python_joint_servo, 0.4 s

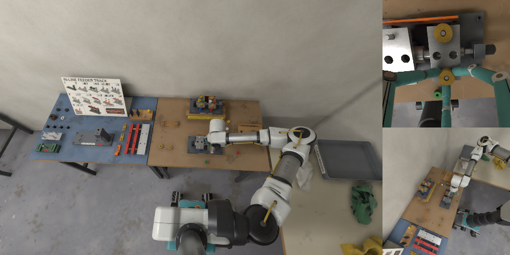R joints 86 41 -115 123 72 -69 -150, 448 -114 94, 0 0 -100, -56 -83 0, 21, tips 0 -16 198, 15 9 199, -14 9 199. Torso joints 487. Base. Camera 41 -4 1172, 45 3 -89, 5 -100 0
arm.servo_j([1.506, 0.714, -2.007, 2.152, 1.249, -1.210, -2.613])
arm.gripper.move(0.021)
arm.move_thumb(0.000, -0.016, 0.198)
arm.move_index(0.015, 0.009, 0.199)
arm.move_middle(-0.014, 0.009, 0.199)
torso.move(0.487)
base.move(0.000, 0.000, 0.000)

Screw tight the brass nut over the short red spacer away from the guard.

arm.servo_j([1.443, 0.736, -1.937, 2.157, 1.219, -1.257, -1.808])
arm.gripper.move(0.006)
arm.move_thumb(0.000, 0.002, 0.192)
arm.move_index(-0.009, -0.004, 0.188)
arm.move_middle(0.009, -0.007, 0.188)
